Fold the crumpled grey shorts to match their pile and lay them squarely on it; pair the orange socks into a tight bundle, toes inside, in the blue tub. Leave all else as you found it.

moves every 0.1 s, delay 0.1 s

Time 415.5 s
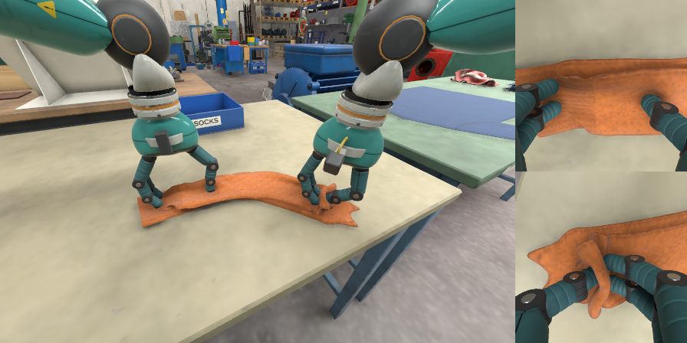C536 R534561310492600505414491551000t500493641i512509644m488510644e604479279 L470559315500600500594500533077t500547646i512453647m488453647e409476279 E500536

Ri500483492
R498501501 L499502500m500498500
R498501501501500501500 Lm500499500
hold
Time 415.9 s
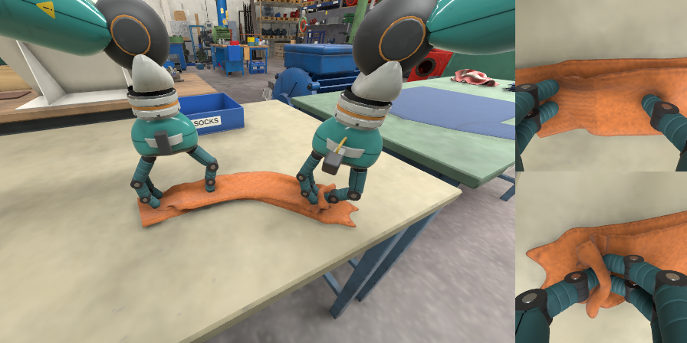C536 R534561310491600505414490551000t500493642i512509644m488510644e604479279 L470559315500600500594500533079t500548646i512453646m488451646e409476279 E500536

R500500501500500500500m500481491 Li500499501m500500501
hold
Lm500501501
R500501500t500521487 Lt500500499i500502500m500502500
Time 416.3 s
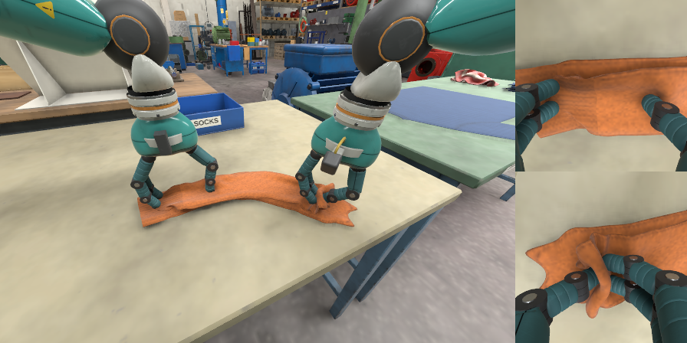C536 R533561311491599506414489550000t500493642i512509644m488510644e604479279 L470559315500600500594500533078t500548646i512453647m488451647e409476279 E500536

Lt500494500i500505500m500505500
Lt500490500i500509500m500508500
Lm500508500
hold
Lt500495500i500505500m500506500
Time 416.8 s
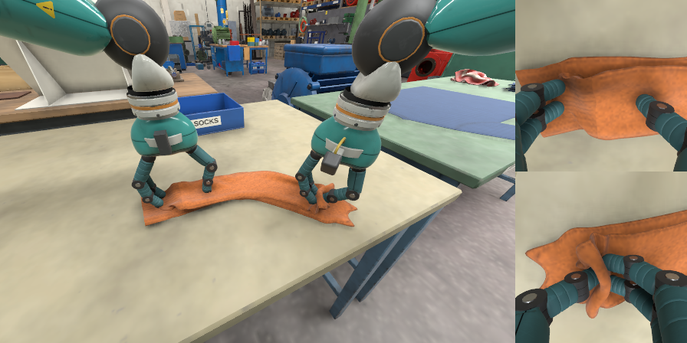C536 R533561310491599505414489550000t500493642i512509644m488510644e604479279 L470559315500600500594500533065t500541645i512460647m488457647e409476279 E500536

Li500504500
Lt500497500
Li500503500m500503500
hold
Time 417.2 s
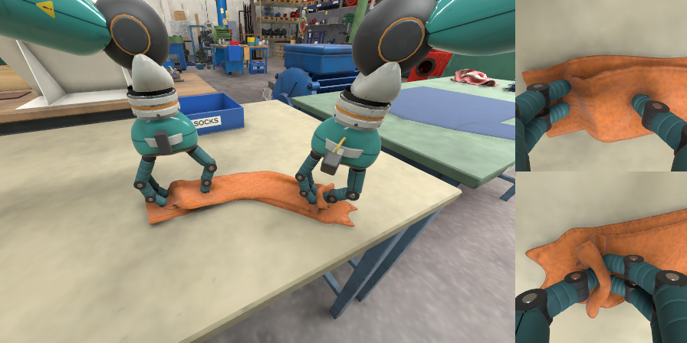C536 R533561310491599505414489550000t500493642i512509644m488510644e604479279 L470559315500600500594500533057t500538646i512464647m488463646e409476279 E500536

Rt500521488 L499501500
R498500501499500499500i500483492m500482492 L499498500m500501500
R496499502499500498500t500516492i500487495m500485494 L500496500
R495498502499500498500t500512495i500490497m500489496 L500494500
R496499501499500498500t500510495i500492497m500490496 L500493500m500501500
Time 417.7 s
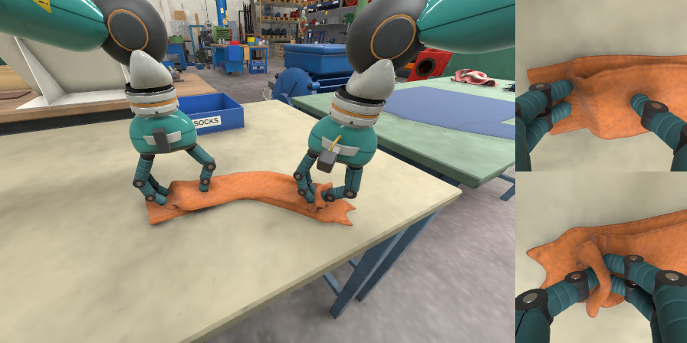C536 R533561311493600505414491551000t500493642i512509644m488510645e603479279 L470558315500600500594500533055t500537646i512466647m488464646e409475279 E500536

R496499501498500498500t500503499i500497499m500496499 L500493500
R497499501t500492502i500506501m500505501 L500493500m500500501
Rt500488503i500509502m500508502 L498494500t500504500i500496500m500496500
R501500499t500486502i500512501m500511501 L498494500500499500500t500506500i500493500m500494500
